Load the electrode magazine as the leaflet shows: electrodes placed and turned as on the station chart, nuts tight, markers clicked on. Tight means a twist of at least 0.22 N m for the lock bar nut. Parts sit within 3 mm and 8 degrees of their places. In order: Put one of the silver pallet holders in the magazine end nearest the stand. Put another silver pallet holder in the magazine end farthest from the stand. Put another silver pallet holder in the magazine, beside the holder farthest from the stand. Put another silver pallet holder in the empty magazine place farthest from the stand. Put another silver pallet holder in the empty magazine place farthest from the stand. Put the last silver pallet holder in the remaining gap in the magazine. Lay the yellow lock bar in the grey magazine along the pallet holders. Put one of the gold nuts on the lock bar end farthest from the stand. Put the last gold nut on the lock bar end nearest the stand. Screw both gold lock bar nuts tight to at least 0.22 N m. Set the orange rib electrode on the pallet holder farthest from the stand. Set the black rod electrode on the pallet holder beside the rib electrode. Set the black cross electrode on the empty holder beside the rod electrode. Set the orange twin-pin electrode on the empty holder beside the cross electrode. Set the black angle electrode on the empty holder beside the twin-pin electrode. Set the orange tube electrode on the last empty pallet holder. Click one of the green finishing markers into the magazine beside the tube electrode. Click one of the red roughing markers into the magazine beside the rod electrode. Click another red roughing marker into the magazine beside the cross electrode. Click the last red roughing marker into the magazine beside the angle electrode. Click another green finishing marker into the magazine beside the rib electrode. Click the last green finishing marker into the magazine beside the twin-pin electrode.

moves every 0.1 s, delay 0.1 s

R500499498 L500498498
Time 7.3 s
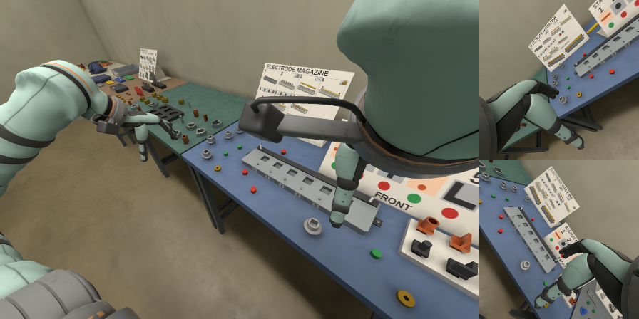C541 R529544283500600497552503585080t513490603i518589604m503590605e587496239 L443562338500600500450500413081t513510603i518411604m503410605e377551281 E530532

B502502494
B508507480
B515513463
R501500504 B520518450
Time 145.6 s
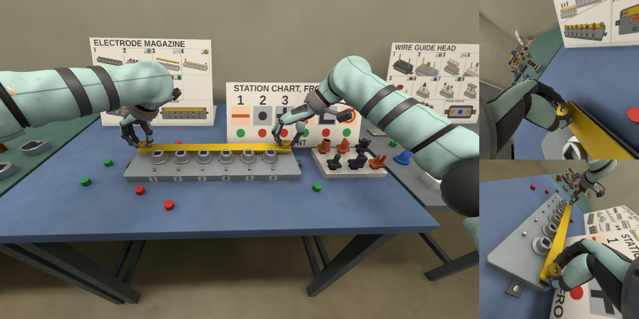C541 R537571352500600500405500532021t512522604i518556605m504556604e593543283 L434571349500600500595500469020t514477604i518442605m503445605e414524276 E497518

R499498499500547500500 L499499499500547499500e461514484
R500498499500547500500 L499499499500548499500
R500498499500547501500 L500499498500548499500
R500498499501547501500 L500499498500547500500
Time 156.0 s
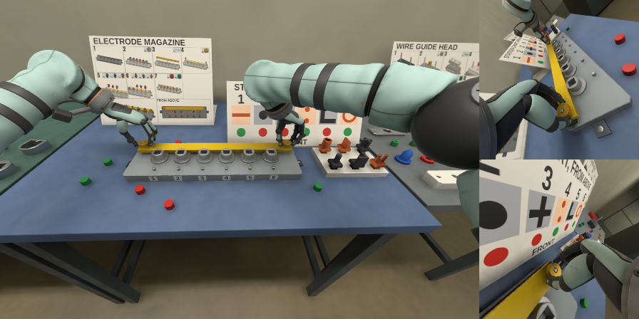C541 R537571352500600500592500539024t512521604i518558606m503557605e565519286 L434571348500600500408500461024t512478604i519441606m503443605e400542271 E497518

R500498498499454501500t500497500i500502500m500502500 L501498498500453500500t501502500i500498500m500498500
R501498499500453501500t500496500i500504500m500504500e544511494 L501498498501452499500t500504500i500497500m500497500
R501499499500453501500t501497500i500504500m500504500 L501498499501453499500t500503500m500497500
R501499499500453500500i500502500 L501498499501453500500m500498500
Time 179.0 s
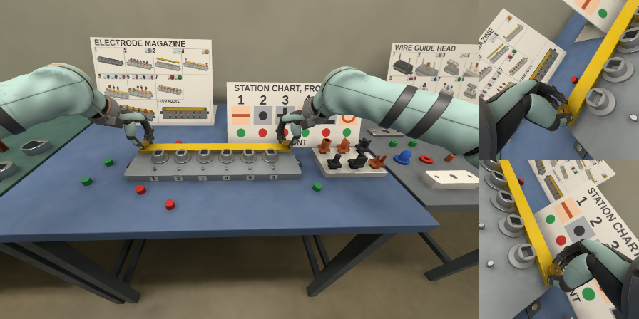C541 R536571352499600500452500588019t511523604i519554604m504556604e599533279 L435571349500600500471500404016t517475604i523449604m504444605e391535263 E497518

R502499500500503499500
hold
R502499501 Lt495473488i494517492
R503499501t502521492i498487495m500493497 Lt498480492i494514494m501508497
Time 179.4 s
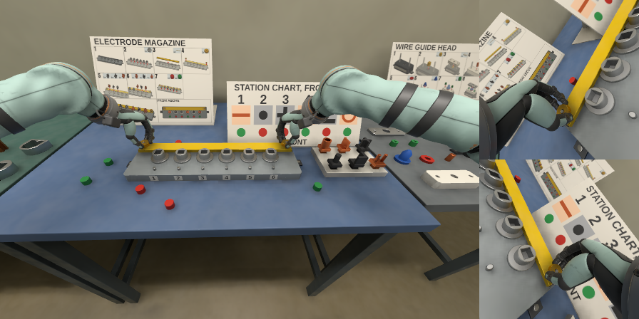C541 R536571352500600500454500589013t521529602i519553604m504557604e599531278 L435571349501600500469500405017t516476604i523449604m504444605e391535263 E497518

R503498500500500500500t495499501i500497499m500498499 Lt498493498i498504499m500503499
R503498498t493481507i501504501m500502501 L498498499t500501500i501500500m500499500
R504498498t493479508i501505501m500504501 Li501499500m500498500
Rt493480507i501505501m500504501 Lt499501500i502499500m500498500
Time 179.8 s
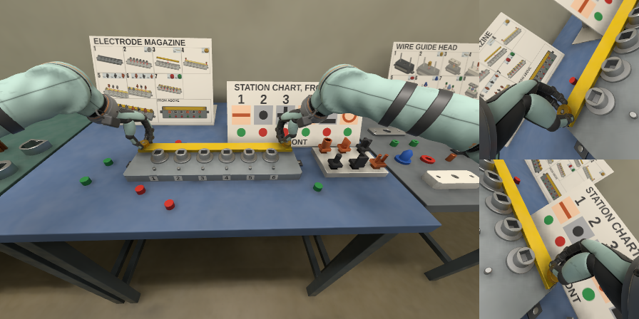C541 R536570352499600500454500589007t524536600i519554604m503557605e599531278 L435571349501600500469500405021t517478604i523446605m504443605e391535263 E497518

Rt493485504i500504500m500503500 Lt499502500i501499500m500498500
Rt492484502i500506500m500506500 Lt498506500i500495500m500495500
R502500500t492487501i499507501 Lt497508500i499491500m500493500
R501498499500497500500t494492501m500503501 L500498498500497500500t497506500i497492500m500496500
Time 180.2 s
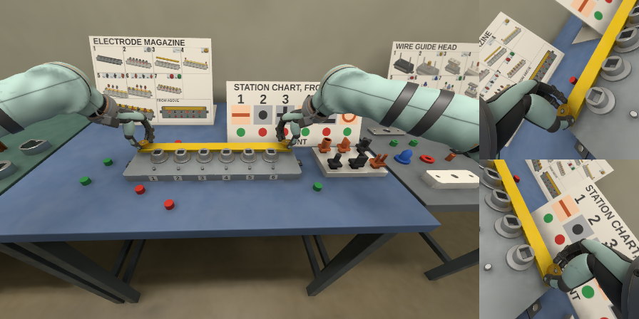C541 R537571352500600499454500589033t515516604i519561605m503563605e599531278 L435571349500600500469500405031t515483604i523441605m504438605e390535262 E497518

R500498498500483500500t498498500 L499497498500483500500t498502500i496496500
R500498498500468500500t500501500 L499498498500468500500i496499500
R501499499500461500500 L501498498500461500500t499500500i497500500
R501499499501460500500 L501498499500459501500
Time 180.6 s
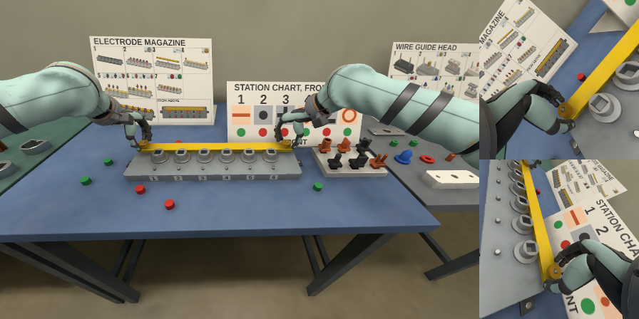C541 R537571352500600499423501563037t513514604i518563605m503564606e598536280 L434571348501600499509499400036t513485604i519437605m504436605e393531264 E497518

R500499499501460500500 L500498499500459501500
R500499498500463500500t500501500 L500498499500462501500
R499499498500477500500 L500498498501477501500
R499498498500492500500
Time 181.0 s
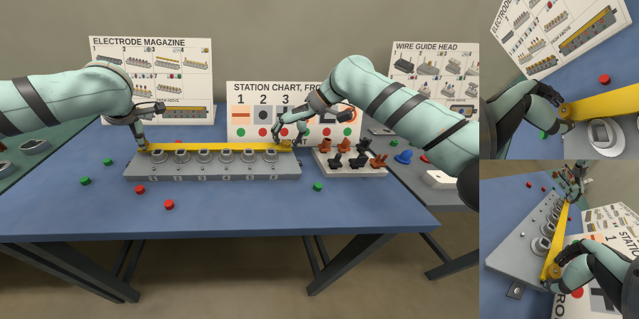C541 R537571352499600500402500518036t513515604i518564605m503564606e589541284 L434571348500600500556500417036t513485604i518437605m504436605e400527268 E497518

L500498498500499501500
R500498498
hold
hold
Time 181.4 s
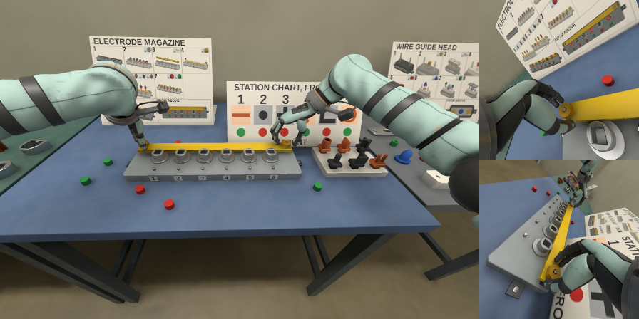C541 R537571352500600500401500517036t513515604i518564605m503564606e589541285 L434571348500600500557500418036t513485604i518437605m504436605e401527269 E497518

R500499499
R501499499 L501499499
hold
hold
hold
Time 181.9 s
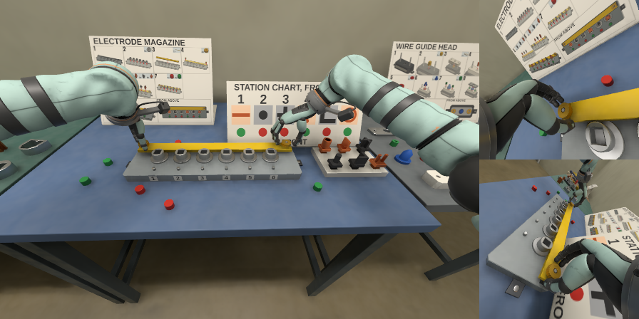C541 R537571352500600500402500517036t513515604i518564605m503564606e589541285 L434571348499600500557500418036t513485604i518437605m504436605e401527269 E497518

R500498499t500501500i499499500m500499500
Rt500507499i499495499m500497499 Lt500493499i500504499m500503499
Rt500502500i500497500 Lt500498500i500502500m500503500
R500498498t500506500i500493500m500492500 Lt500494500i500507500m500507500
Rt500509500i500490500m500489500 Lt500491501i500510501m500511501
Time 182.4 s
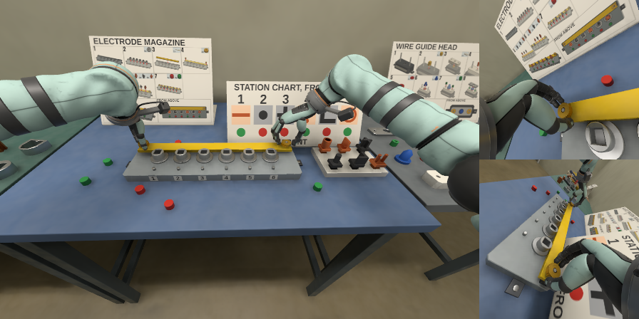C541 R537571352500600500402500517029t513519604i517560605m503561605e589541285 L434571348500600500557500418031t513482604i518439605m504438605e401527269 E497518

Rt500510498i500494498m500497499 Li500508500m500505500
Rt502520494i500489496m500497498 Lt501491498i499506498m500501499
Rt502526490i499485494m501496497 Lt502479492i499513495m500503497
Ri499484494m501494497 Lt503473488i499518493m500507496
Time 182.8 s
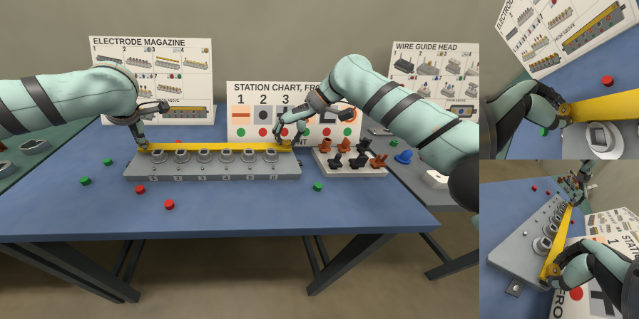C541 R537571352500600500402500517021t513522604i518556605m503556605e589541285 L434571348500600500557500418022t513478605i518443606m504444606e401527269 E497518

Rt502527488i499482493m501493497 Li499519493
Lt503471487i499523491m500511496
Rt502526489
hold
Li495520492m501510497
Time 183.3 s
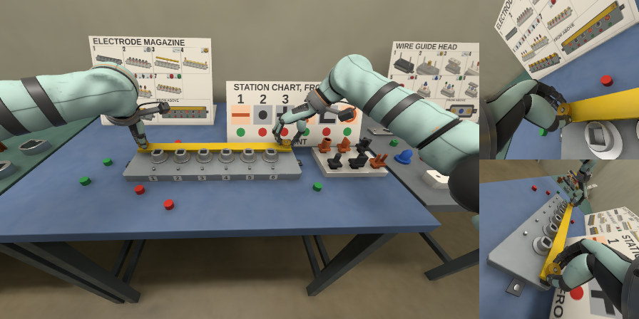C541 R537571352500600499402500517020t514523604i518556605m504556604e589541285 L434571348499600500557500418018t513476604i522445605m503446604e401527269 E497518

hold
hold
hold
hold
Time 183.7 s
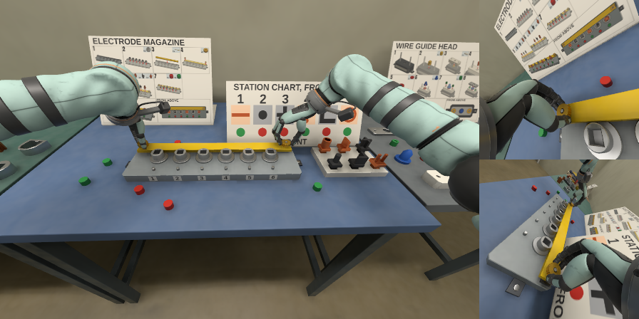C541 R537571352500600499402500517020t514523604i518556605m504556604e589541285 L434571349499600500557501418019t511477604i516444605m503445605e401527269 E497518

R499498498501503500500 L498498498500502499500
R499498499501506500500 L498498498500505499500
R499498499500507500500 L498498498500507500500t506470487
R499498499500507500500 L498498498500507500500
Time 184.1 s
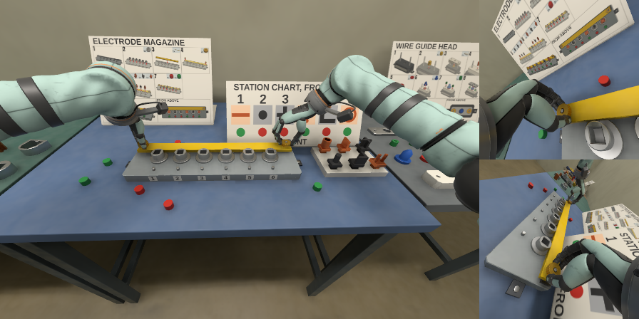C541 R537571352500600500403500524020t513523604i519556605m504556604e591541284 L434571349500600500551500414019t513477604i516444605m503446605e399528268 E497518

R499498499500508500500 L498498498500507500500
R499498499500508500500 L499498498500507500500
R499498499500507500500 L499498498500507500500
R500498500500507500500t505527489i498483494m500494498 L499498499500507500500t501470487m501509496
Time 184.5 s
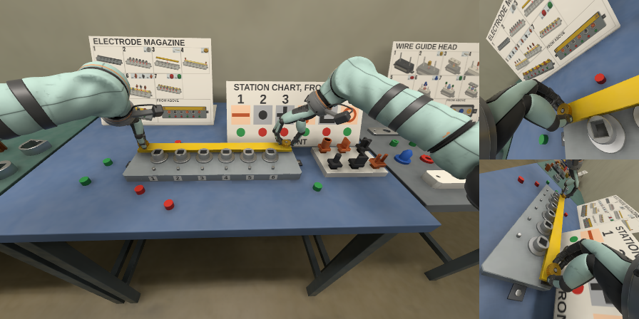C541 R537571352500600500406500535019t511523604i519555604m504556604e593540283 L434571349500600500541500409019t515477604i516444605m503446605e397529267 E497518

R500498500500508500500 L499499499500507500500
R500498500501508500500e501496499 L499499499500508500500
R500498500501508500500 L499498499500508500500
R500498500500508500500t508527489 L499498499500507500500
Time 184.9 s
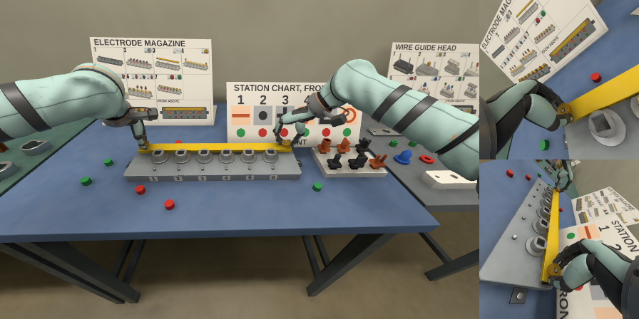C541 R537571352500600500411500545019t509523603i519555605m504556604e596539282 L434571349500600500531500405019t517477604i515444605m503447605e396530266 E497518

R500498501500508500500 L500499499500507500500t498470487m501508497
R500498501500508500500 L500499499500508500500
R500498501500508500500t510527488 L500499499500508499500t496470487i502522492
R500499500500508500500 L500499499500507499500
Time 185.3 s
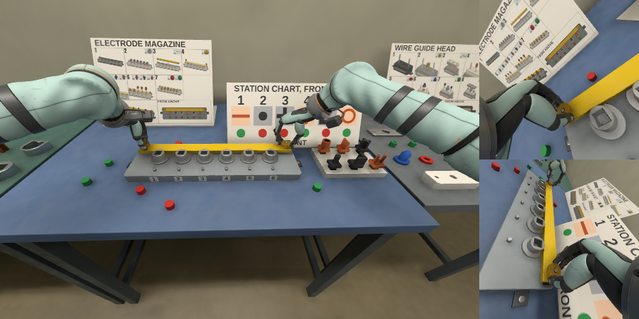C541 R537571353500600500416500554019t509523603i518556605m504555604e597538281 L434572349500600500521500402019t518477604i515444605m503446605e395531266 E497518

R499499499500508500500 L500499499500507500500t494470487
R499498499500508500500 L500499499500508500500
R499498498500507499500t510527488i499482493 L499499499500508500500
R499498498500507500500 L499499499500508500500t493471487i500520492
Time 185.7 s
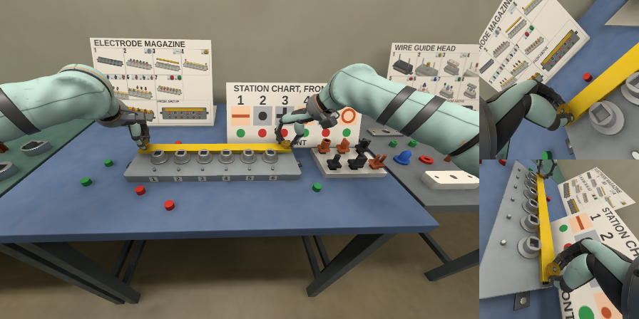C541 R537572353500600500423500564018t510524603i518556605m504554604e598537280 L435571349500600500509500400018t517476604i518446605m503445605e393532264 E497518

R499498499500508500500 L498499499500508500500t493472487i499517493
R499498499500508499500t512526489i498481493 L497499499500508500500
R498498498500508500500 L497499499500507500500t493473488i499515494m501510496
R499498498500508500500 L497499499500507500500i500517494
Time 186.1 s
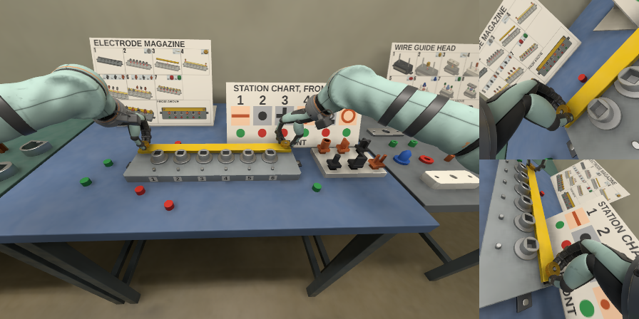C541 R537572353499600500431500572018t509524603i519557605m504554604e599535279 L435572349500600500498500400018t517476604i517446605m503445605e392533264 E497518

R499498498500508499500t513527488i498480492m499496498 L497499499501508500500t492472487i500517493
R498498498500508500500 L496499499501508500500e500501501
R496498497500508500500t512525489m500498500 L494499499500507500500t493473488i498510496m501512495
R496498497500507499500t512524489i500478492m500500501 L494498500500507500500
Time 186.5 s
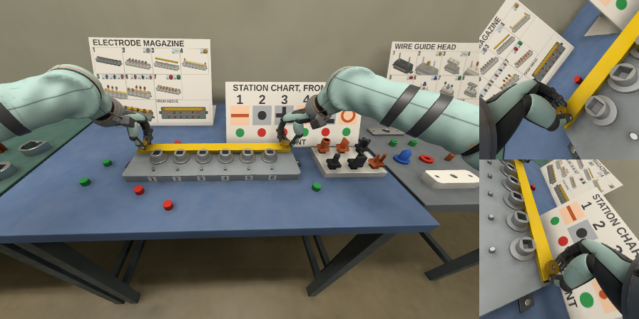C541 R537571353499600500440500580016t510527603i516558605m503552603e599534278 L435571349500600500487500401015t515475604i519451603m503444606e390533263 E497518

hold
R496498497500501500500
Lt492474488i499509496
hold
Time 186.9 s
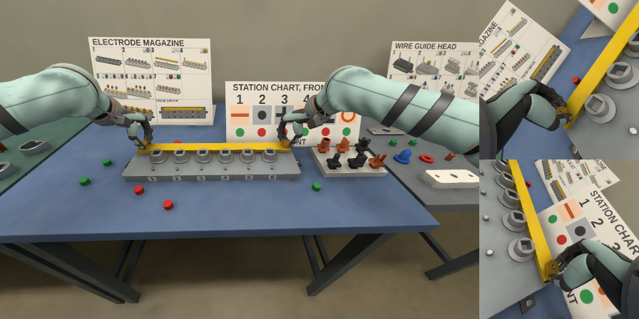C541 R537571353500600500442500582016t510527603i516558605m503552604e599533278 L435571349500600500483500401015t516475604i519450604m504444606e390533263 E497518

Rt510518493i500483494 Lt497481493i499507497m500509496
R496498498t504506499i500494499 L495499500t497493498i499502499m500503499
R497498498t500499500i500501500m500501500 L497498499t499500500i500499500m500499500
R496498497t501499500m500502500 L497498499t499501500i500499500
R495497497t502499500i500502500m500503500 L495498499t499502500i500499500m500498500
R496497497t502499500i500503500m500503500 Lt498502500i500499500m500498500
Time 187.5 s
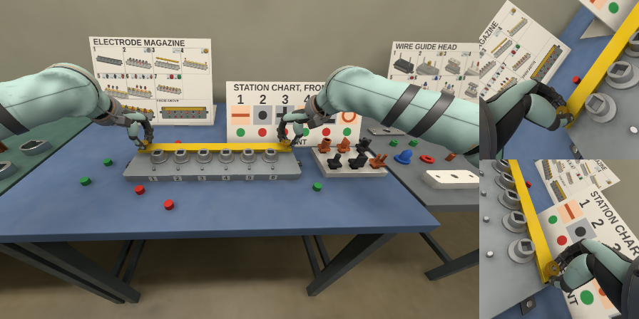C541 R537571353500600500442500582020t508524603i517559605m503553604e599533278 L436571349500600500483500401019t517477604i519448604m504443606e391533263 E497518

Rt503495500i500506500m500506500 Lt497505500i500495500m500495500
Rt504493500m500508501 Lt496508500i499491501m500494500
R499498499500497500500t504493501i501502500 L498499499500497500500i499490500
R500498499500484500500t502496501i501499500 L499498499500484500500t498503500i499494500m500498499
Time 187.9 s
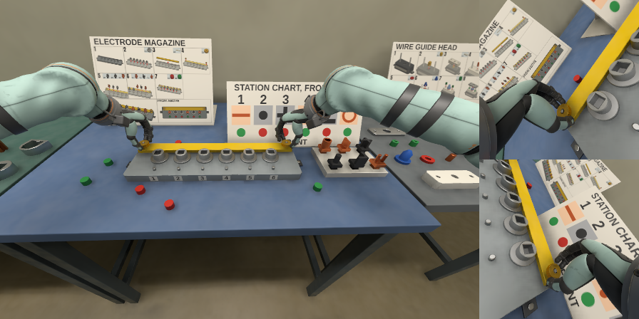C541 R537571352500600500442500581033t512517603i517565605m503561604e600533278 L435571349500600500484500401033t514484604i519440605m504437606e391533263 E497518

R501499498500469500500t500499501 L500498498500469500500i499499500
R501500498500463500500 L501498498500462500500
R501499499500465500500t500501500 L500498499500464500500
R500499499500478500500e484505509 L500498499500478501500
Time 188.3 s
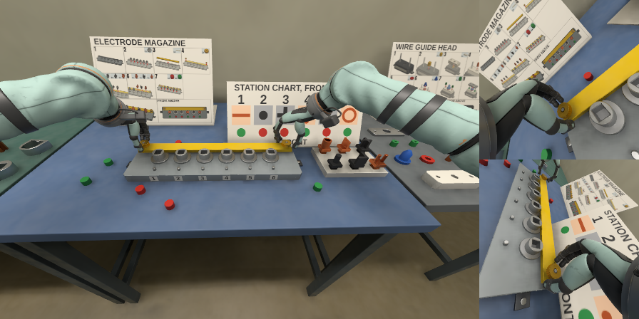C541 R537571352500600500416500554036t512514605i518564605m503563605e597538281 L434571349501600500522500402037t513485604i518436605m504436605e394530265 E497518

R499499498500492500500 L500497499500492501500
L499497498
R500497498
hold
